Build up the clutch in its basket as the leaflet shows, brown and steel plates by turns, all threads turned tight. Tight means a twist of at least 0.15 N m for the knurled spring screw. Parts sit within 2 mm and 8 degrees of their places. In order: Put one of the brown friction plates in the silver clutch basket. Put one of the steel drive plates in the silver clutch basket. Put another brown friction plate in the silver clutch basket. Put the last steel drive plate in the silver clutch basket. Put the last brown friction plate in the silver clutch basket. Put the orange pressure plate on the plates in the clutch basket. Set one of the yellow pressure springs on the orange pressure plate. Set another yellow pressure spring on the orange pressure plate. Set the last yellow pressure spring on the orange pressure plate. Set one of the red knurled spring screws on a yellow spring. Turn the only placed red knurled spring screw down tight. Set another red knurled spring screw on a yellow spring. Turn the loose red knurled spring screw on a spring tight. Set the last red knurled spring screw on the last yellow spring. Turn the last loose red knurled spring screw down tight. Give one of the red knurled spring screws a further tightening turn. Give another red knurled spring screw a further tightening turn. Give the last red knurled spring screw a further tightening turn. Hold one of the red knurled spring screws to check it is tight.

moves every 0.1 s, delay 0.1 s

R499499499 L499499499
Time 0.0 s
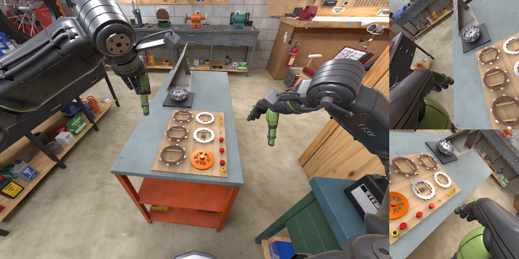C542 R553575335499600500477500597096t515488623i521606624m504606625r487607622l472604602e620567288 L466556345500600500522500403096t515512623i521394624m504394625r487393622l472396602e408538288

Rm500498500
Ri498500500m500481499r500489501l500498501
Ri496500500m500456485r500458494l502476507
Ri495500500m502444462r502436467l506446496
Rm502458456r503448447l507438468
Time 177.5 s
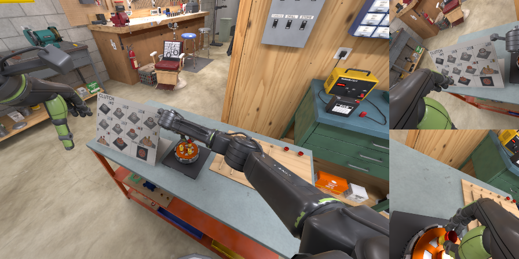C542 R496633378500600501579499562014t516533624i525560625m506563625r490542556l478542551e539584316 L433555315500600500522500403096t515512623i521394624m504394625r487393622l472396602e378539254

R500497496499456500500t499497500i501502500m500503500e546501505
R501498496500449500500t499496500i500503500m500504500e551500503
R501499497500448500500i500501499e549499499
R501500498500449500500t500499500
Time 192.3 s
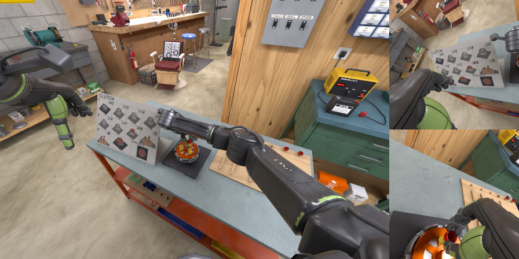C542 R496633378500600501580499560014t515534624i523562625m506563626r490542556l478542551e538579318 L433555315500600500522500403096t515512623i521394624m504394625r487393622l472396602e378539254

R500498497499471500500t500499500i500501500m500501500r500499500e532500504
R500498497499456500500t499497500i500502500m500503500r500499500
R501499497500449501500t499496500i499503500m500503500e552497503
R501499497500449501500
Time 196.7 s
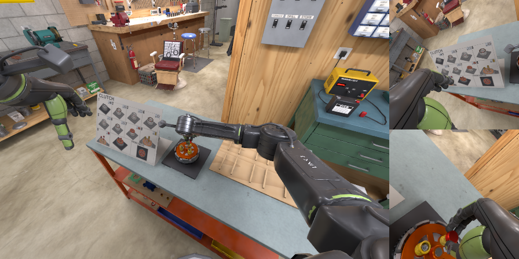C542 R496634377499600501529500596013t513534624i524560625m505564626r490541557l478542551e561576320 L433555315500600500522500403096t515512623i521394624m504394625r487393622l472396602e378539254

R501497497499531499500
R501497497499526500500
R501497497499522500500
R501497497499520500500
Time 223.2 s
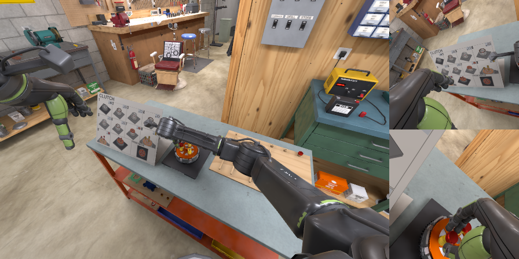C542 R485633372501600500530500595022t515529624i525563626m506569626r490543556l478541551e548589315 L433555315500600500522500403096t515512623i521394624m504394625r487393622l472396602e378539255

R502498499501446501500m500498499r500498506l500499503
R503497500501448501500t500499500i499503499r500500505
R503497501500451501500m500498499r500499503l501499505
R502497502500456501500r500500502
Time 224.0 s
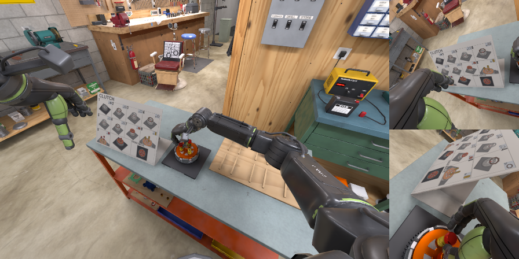C542 R486633371500600500410500543024t515527624i524567625m506566625r490541563l479539558e568584317 L433555315500600500522500403096t515512623i521394624m504394625r487393622l472396602e378539255

R501499500500463500500r500500502
R500500499500466500500
R500499498500467500500
R501499498500473500500
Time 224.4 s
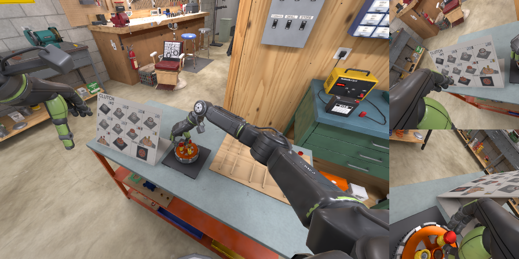C542 R486632372500600499401500489024t515527624i524567625m506566625r490541565l479539560e555581319 L433555315500600500522500403096t515512623i521394624m504394625r487393622l472396602e378539255

R501498498501486500500
hold
hold
hold
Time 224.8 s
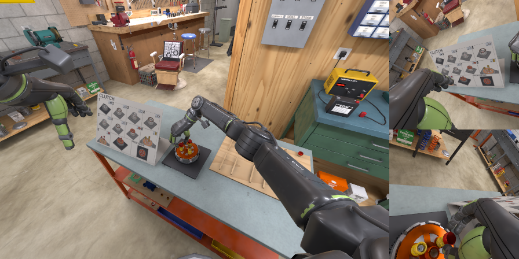C542 R486632372500600500406500465024t515527624i524567625m506566625r490541565l479539560e546577320 L433555315500600500522500403096t515512623i521394624m504394625r487393622l472396602e378539254

hold
R502499499500501500500t500504500i500497500m500496500
R503499500500503500500
R503499500500507500500t500504500i500497500m500496500e510500501
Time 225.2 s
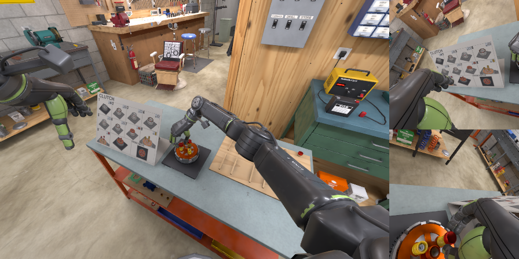C542 R486632372500600500406500466023t515528624i524566625m506566625r490541565l479539560e546577320 L433555315500600500522500403096t515512623i521394624m504394625r487393622l472396602e378539254

R502499499500512500500t500504500i500496500m501500500
R502498499500524500500t500499500i500499500
R501498499501535501500t501506498i500498499m500496498l500500499
R501498499501539501500t502513496i499495498m499492497r500500497l500500497
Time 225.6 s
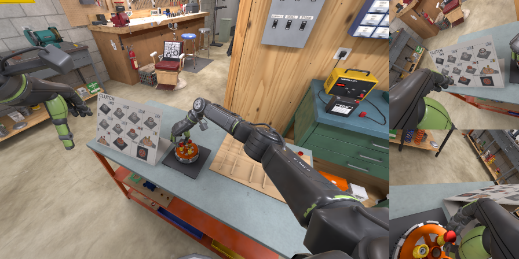C542 R486632372501600500401501486018t514531624i524563625m507564625r490541565l479539560e555579320 L433555315500600500522500403096t515512623i521394624m504394625r487393622l472396602e378539254

R500497498500539502500t502519494i498492497m499490496l501500497
R499497498500539502500t502517495i498491498r500500497
R499497498500539501500r500500497l501501498
R498497497499538501500l501500498
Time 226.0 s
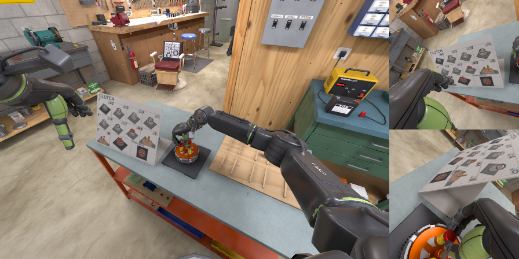C542 R486633372500600500409500542014t515533624i523563625m506562625r490541563l479539557e569582318 L433555315500600500522500403096t515512623i521394624m504394625r487393622l472396602e378539254

R498497497499539501500t502517494r500500497l500500498
R498498497499544501500r500500497l500500498
R497498497499548501500
R497498498499551500500i499492497r500501497l500501498
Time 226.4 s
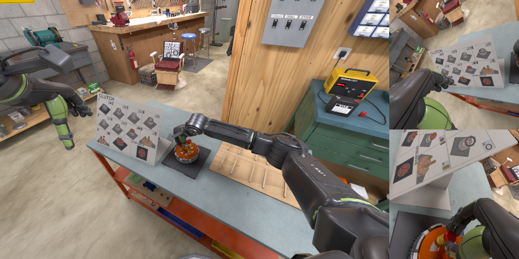C542 R486633371500600500449500586014t514533624i523563625m506562625r490541560l479540554e568584316 L433555315500600500522500403096t515512623i521394624m504394625r487393622l472396602e378539254

R497498498499552500500e455506501
R498498499499553500500
R498498499499553499500t504517494m500491496r499501499l500501499
R498498499499553499500
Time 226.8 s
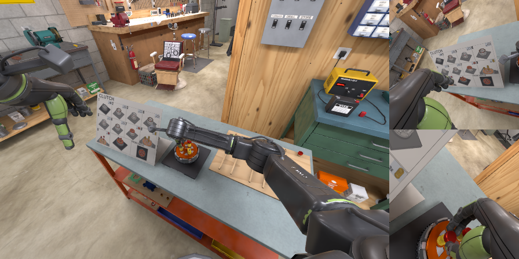C542 R486633372499600500522500598014t513533624i523562625m506562625r490541557l479541552e552588316 L433555315500600500522500403096t515512623i521394624m504394625r487393622l472396602e378539255

R499499499499551499500e440484494
R499499499499542499500e448475495
R500498499499532499500e458474495
R500498499499518500500t506517494r500501499
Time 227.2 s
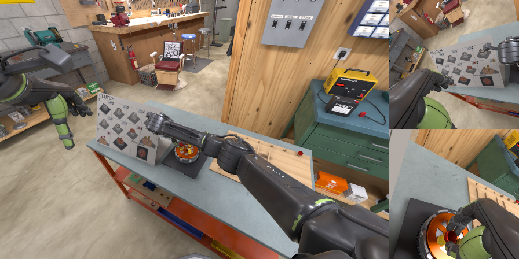C542 R486633372500600501580499560014t512533624i523562625m507563625r490542556l478541552e529583314 L433555315500600500522500403096t515512623i521394624m504394625r487393622l472396602e378539255

hold
hold
hold
R500498499499495500500t504513496i499494498m499492497e505497502
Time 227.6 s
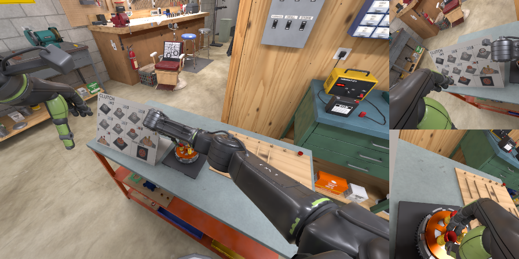C542 R486632372500600501589499546014t513533624i523562625m507563625r490543556l478541551e524579313 L433555315500600500522500403096t515512623i521394624m504394625r487393622l472396602e378539255

R500498499500487500500t501504499i500498499m500497499
R499498499500472501500t500499500i500501500m500501500
R499497498500458501500t500497500i500503500m501503500
R500498498500449500500e554503511
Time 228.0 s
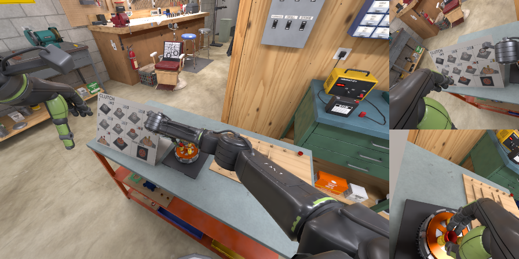C542 R486632372500600501577499564016t512532624i524563625m506564625r490543556l478541551e532581316 L433555315500600500522500403096t515512623i521394624m504394625r487393622l472396602e378539255

R501499497500446499500i500501500
R501499496500445500500i500499500
R502499496500444500500e550494502
R502498497500446500500e542489501
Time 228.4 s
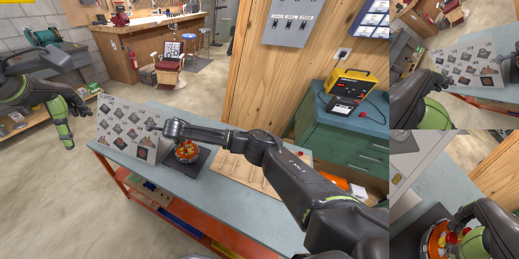C542 R485633371500600501510499599020t513530624i524565625m507566625r490543556l478541551e555581319 L433555315500600500522500403096t515512623i521394624m504394625r487393622l472396602e378539254

R502498499500450500500
R502499500500454500500
R502499500500459500500
R503499501500463500500
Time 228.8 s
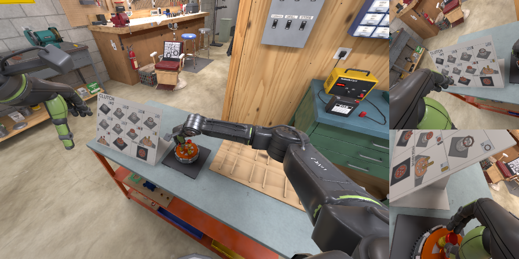C542 R485633371501600500439500580020t513530624i524564625m507566625r490543556l478541551e569577319 L433555315500600500522500403096t515512623i521394624m504394625r487393622l472396602e378539255

R502499502500465500500
R502498502500465500500
R501499501501464500500t499501500
R502500500500464500500
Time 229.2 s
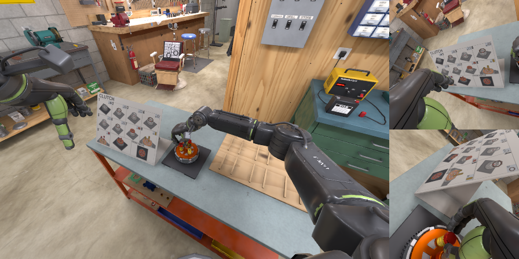C542 R486632372501600500407501537021t513529624i524564625m507566625r490543556l478541551e568576320 L433555315500600500522500403096t515512623i521394624m504394625r487393622l472396602e378539255

R501500498500465500500
R501500498500467500500
R501500499500468499500
R501499498500476500500
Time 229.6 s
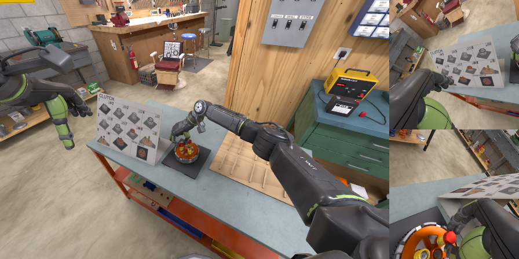C542 R486632372500600500401500487020t513530624i524564625m507566625r490543556l478541551e556577320 L433555315500600500522500403096t515512623i521394624m504394625r487393622l472396602e378539254

R501498498501488500500
hold
hold
R502499498500501500500t503500500i500501500m499500500r500499502l500499502
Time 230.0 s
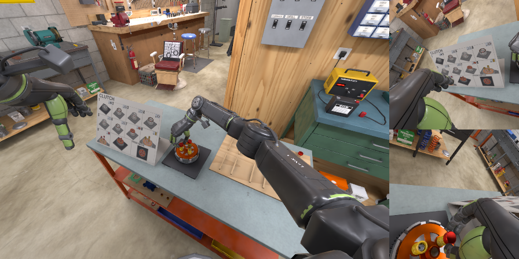C542 R486632372500600500406500465021t513529624i524564625m507566625r490543556l478541551e546575321 L433555315500600500522500403096t515512623i521394624m504394625r487393622l472396602e378539254

R502499499i500497500m499496500r500497510l501498508
R503499499500503500500t502499500l501498508
R502498499500507500500m500496500r500499507
R502499499500512500500i500502500
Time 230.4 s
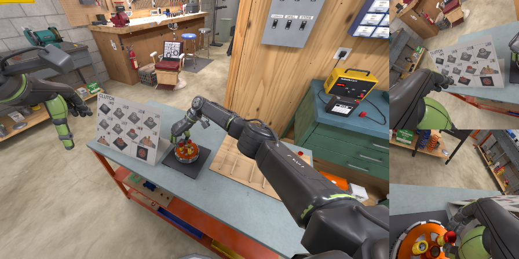C542 R486632372500600500406500467019t515529624i524563625m506563625r490540564l479539558e547575321 L433555315500600500522500403096t515512623i521394624m504394625r487393622l472396602e378539254

R502499500501524500500t500505499i500499499
R502498500501535500500t501512497i499496499m500496498r500501498l500500498e542503498
R501497498500539502500t502518495i499491498m500492497r500500497
R500497498500538502500t502517495i498490497m500491496l501500497
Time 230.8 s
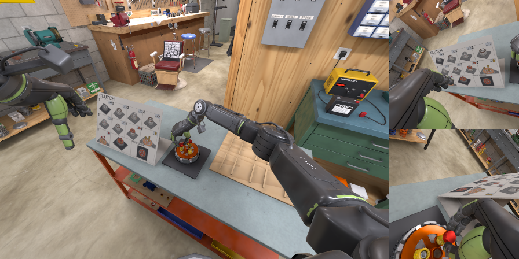C542 R486632372501600500400501500017t515532623i524564625m506563625r490540565l479539559e561577320 L433555315500600500522500403096t515512623i521394624m504394625r487393622l472396602e378539254

R499497497500536502500i498489497r500500497
R499497497500535501500t503516495r500500497l501501497
R498497497499535501500m499491496
R498497496499536501500r500500497l500500498
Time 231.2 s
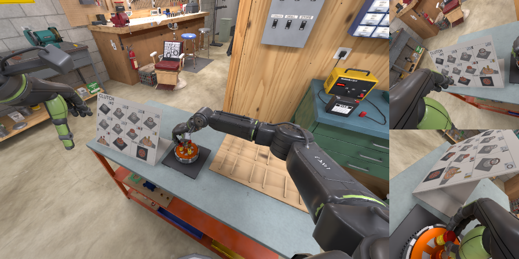C542 R486633371500600500414500552014t514533623i524562625m507562625r490540562l479540556e570575319 L433555315500600500522500403096t515512623i521394624m504394625r487393622l472396602e378539254

R498497496499540501500t505517494l500500498
R497498497499544500500
R497498497499548500500r500501498l500501498
R497498497500551500500
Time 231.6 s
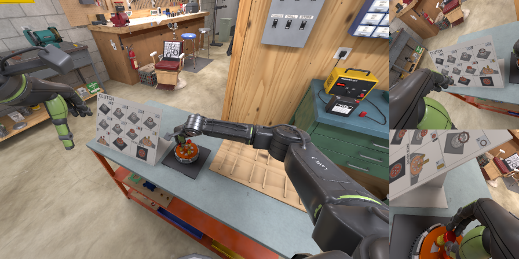C542 R486633371500600500457500590014t513533623i524562625m506561625r490540559l479540553e567577319 L433555315500600500522500403096t515512623i521394624m504394625r487393622l472396602e378539254

R496498498499552500500e452506500
R497498499499553500500r500501499l500501499e446502499
R497498499499553500500
R498498499499553499500
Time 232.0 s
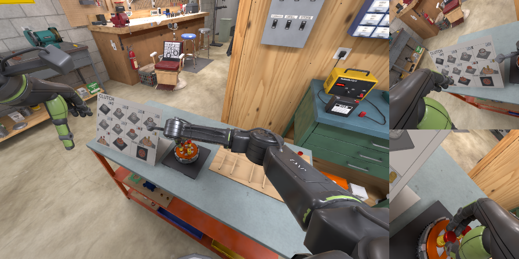C542 R486633372500600500531500595014t513532623i524562625m506561625r490541557l478541552e550580319 L433555315500600500522500403096t515512623i521394624m504394625r487393622l472396602e378539255

R498499499499547499500m500492497r499501499e441490489
R499499499499538499500e450483489
R499498499499525500500
R499498499499511500500t507517494r500501499
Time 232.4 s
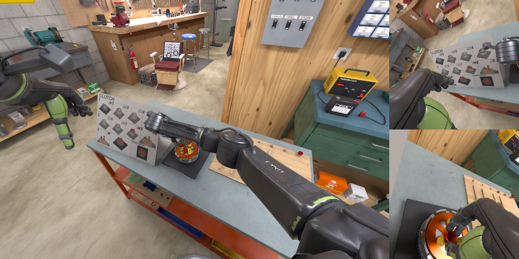C542 R486632372501600501584499554014t513533623i524562625m506562625r490542556l478542551e528578316 L433555315500600500522500403096t515512623i521394624m504394625r487393622l472396602e378539255

hold
hold
hold
R499498498500494501500t503509497i499495498m500496498e508496505
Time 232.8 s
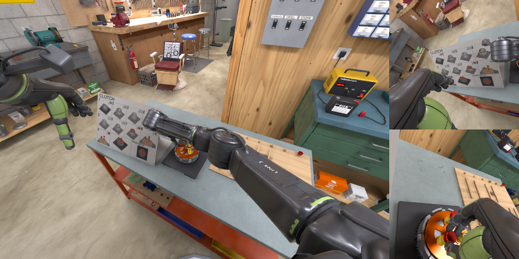C542 R486632372501600501589499546014t513533623i524562625m506562625r490543556l478542551e524576314 L433555315500600500522500403096t515512623i521394624m504394625r487393622l472396602e378539255

R499498498500486501500t499500500i500499500m500499500e518494510
R499498499499472501500t500497500i500502500m500502500
R498498499499459500500t500497500i500503500m500503500
R499499497499450500500i500502500
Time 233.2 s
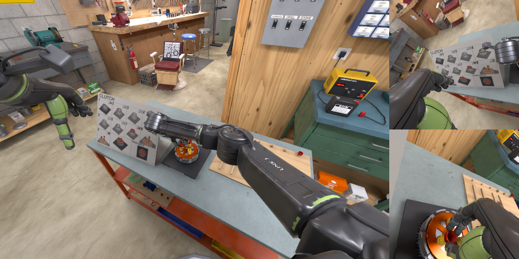C542 R486632372500600501577499564017t513532623i524563626m505564626r490543556l478542551e532575318 L433555315500600500522500403096t515512623i521394624m504394625r487393622l472396602e378539255

R501499496500445500500
R502498496500444500500
R501498496500444500500e548491502
R501498497500447501500m500498499
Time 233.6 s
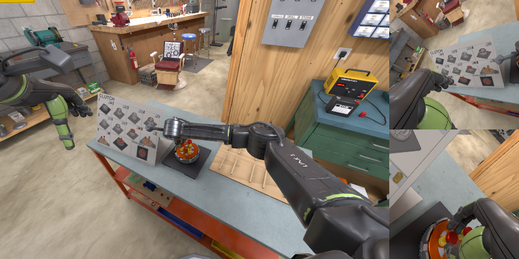C542 R486633371501600500510500600021t513530623i524565626m505566626r490543556l478542551e555575321 L433555315500600500522500403096t515512623i521394624m504394625r487393622l472396602e378539255

R501498499500452501500
R502499499500456501500
R502499500501461500500
R502499501501465500500
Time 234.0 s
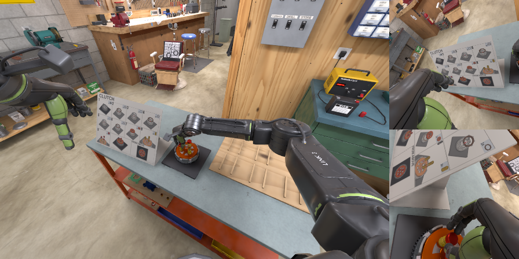C542 R486633371501600500440501580021t513530623i524565626m505566625r490543556l478542551e569572321 L433555315500600500522500403096t515512623i521394624m504394625r487393622l472396602e378539254

R501498501500467500500
R502498501500467500500
R502500500501466500500m500501501
R501501500501466500500
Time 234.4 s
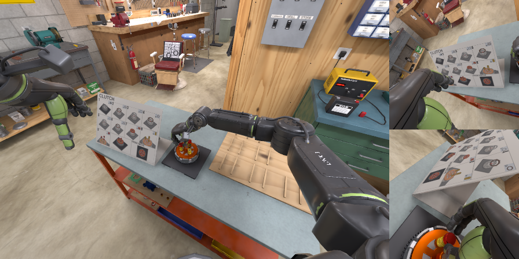C542 R486632371501600500409501541021t513529623i524565626m505565625r490543556l478542551e569571321 L433555315500600500522500403096t515512623i521394624m504394625r487393622l472396602e378539255

R501500500500466500500
R501499499500467500500
R501500498500468499500
R501500498500471499500i500501500r500499502l500499501
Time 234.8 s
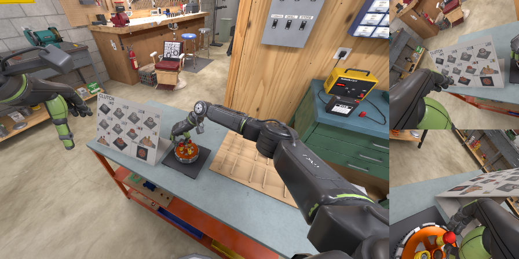C542 R486632372500600500400500493022t513529623i524565626m505566626r490543556l478542551e558575321 L433555315500600500522500403096t515512623i521394624m504394625r487393622l472396602e378539254

R501499498500482500500t501499501l500500503
hold
Rr500500502l500500502
hold
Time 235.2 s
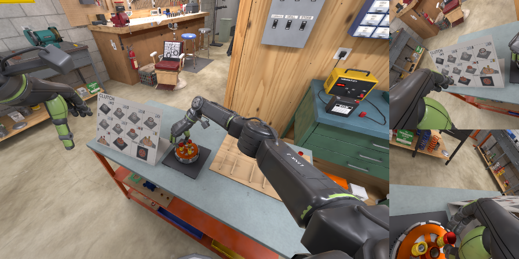C542 R486632372499600500406499466023t514528624i524566626m505566626r490542558l478541553e547574321 L433555315500600500522500403096t515512623i521394624m504394625r487393622l472396602e378539254

Rr500500502
Rt501501500i500498500m501498500r500499505l501498505
R502498499t501505500i500494500m501494500r500498507
R503498499500501500500
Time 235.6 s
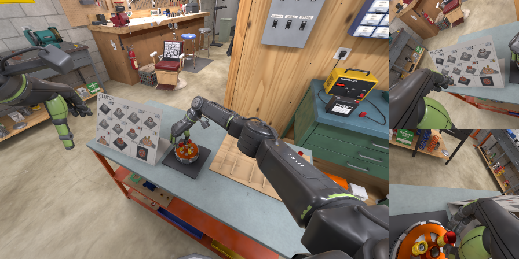C542 R486632372500600500406500466023t514528624i524566626m506565626r490542560l478541555e546574321 L433555315500600500522500403096t515512623i521394624m504394625r487393622l472396602e378539254

R503498499500504500500t500505500i500494500m500494500
R503499499500509500500t500504499i499497499m500497498
R502499499501519500500t501511496i499494497m499493496r500501498l501500499e530502501
R502498500501531500500t502518494i498491497m499490495r500500497l501500497
